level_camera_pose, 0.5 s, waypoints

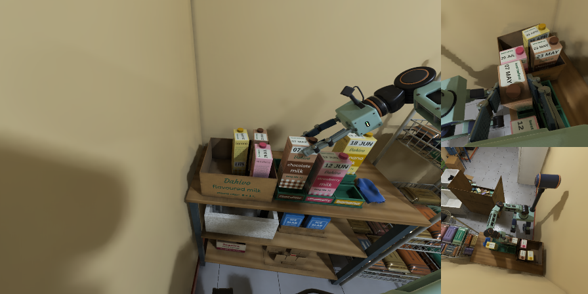R 288 300 436, -72 69 8, 12 1 99, 58. Base. Head 4 35. Camera 552, 0 58 81, 100 0 0
R572575359428569508512501599058 B500500500 E500500

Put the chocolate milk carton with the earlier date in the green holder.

R572576359428569508512501599049
